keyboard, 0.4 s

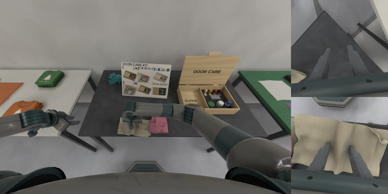R -84 756 308, 0 100 1, -100 0 7, 48. L -460 629 297, 0 91 42, -82 -24 53, 42. Base. Head 0 52. Camera 770, 0 79 62, 100 0 0

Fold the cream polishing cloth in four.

R> d5 x6
